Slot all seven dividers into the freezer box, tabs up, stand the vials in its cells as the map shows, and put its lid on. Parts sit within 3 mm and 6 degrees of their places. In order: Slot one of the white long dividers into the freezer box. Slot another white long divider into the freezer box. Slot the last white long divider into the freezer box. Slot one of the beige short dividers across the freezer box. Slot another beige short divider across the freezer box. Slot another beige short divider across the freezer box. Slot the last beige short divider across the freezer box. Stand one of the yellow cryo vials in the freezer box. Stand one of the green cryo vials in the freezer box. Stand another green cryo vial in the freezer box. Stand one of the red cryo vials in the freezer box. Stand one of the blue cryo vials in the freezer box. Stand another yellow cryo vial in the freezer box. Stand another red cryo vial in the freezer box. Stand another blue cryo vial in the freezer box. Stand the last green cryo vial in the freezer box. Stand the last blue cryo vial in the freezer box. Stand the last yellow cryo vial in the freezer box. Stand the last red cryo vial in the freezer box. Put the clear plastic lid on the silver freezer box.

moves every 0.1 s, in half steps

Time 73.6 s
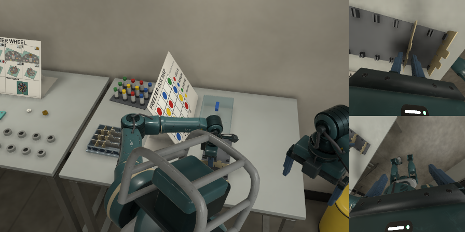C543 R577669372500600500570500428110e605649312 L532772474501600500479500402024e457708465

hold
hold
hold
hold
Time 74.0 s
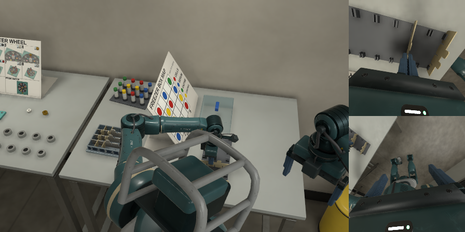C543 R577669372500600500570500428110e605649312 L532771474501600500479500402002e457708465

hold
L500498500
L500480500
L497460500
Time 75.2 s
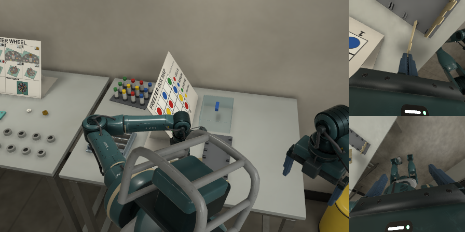C543 R577669372500600500570500428110e605649312 L499759466501600501513501401001e427701456

L389498470499468501500
L391498473500468500500
L390498477500466500500e412478413
L389500478499466501500e414482401
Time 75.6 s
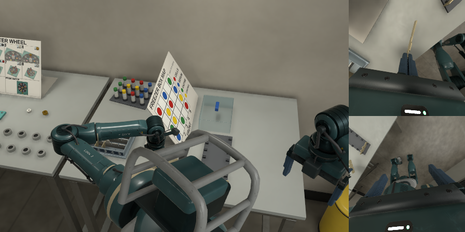C543 R577669372500600500570500428110e605650312 L476758460501600502536501407001e406695439

L389498481497466500500
L386498487499466501500
L388498494500468500500
L394498499500470500500
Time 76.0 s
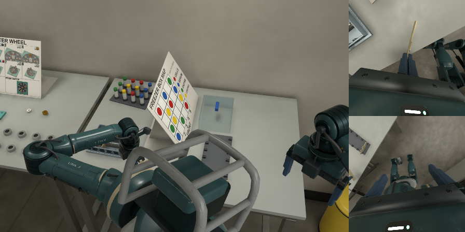C543 R577669372500600500570500428110e606649312 L452758458501600502558501418001e393691416

L411498505499474501500e476490426
L430498511499478501500e487498452
L437498521500478500500e493502469
L437498532500476500500e495502482
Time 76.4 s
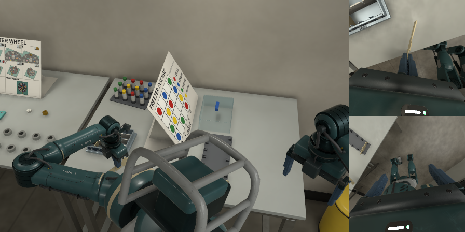C543 R577669372500600500570500429110e605650312 L437757462501600501571500430001e390690404

L437498553500472500500
L440498576499466501500
L457498596500464503500
L475496606501464501500e522512576
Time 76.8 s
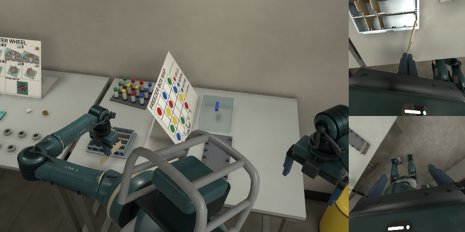C543 R577669372500600500570500428110e605649312 L426757479500600501586501449001e391690410

L491496612501464501500e531518587
L501496610501468501500e538516588
L505498597501472501500e541516582
L504502583500476500500
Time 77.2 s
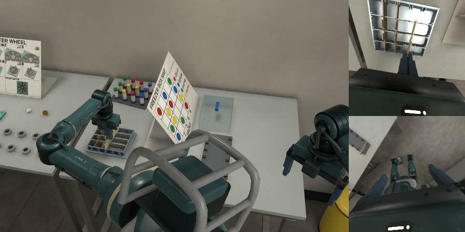C543 R577669372500600500570500429110e605649312 L425756500500600501595500470001e398694427

L503508555501484501500
L502514530501492501500
L502510510
hold
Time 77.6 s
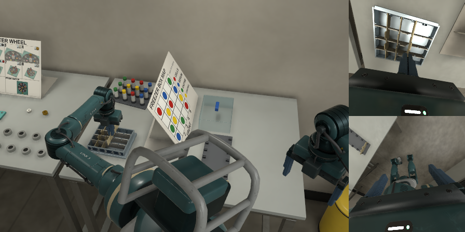C543 R577669372500600500570500428110e605649312 L426758506499600501597501475001e403695434

hold
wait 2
L500502500
L499508501
L499512501
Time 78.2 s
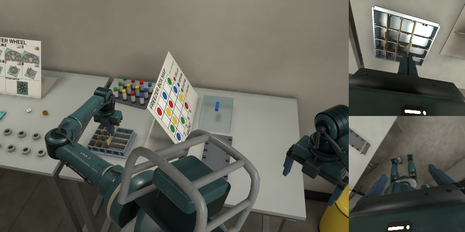C543 R577669372500600500570500428110e605649312 L425759506499600501597501475001e403695434

L500512500
L500510500
L500512500
L500512500
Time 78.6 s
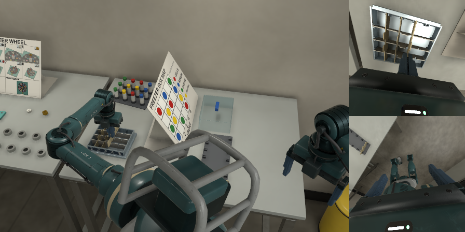C543 R577669372500600500570500428110e605649312 L425762506499600501597501475001e403695434

L500512500
L500512500
L501512501
L501512501
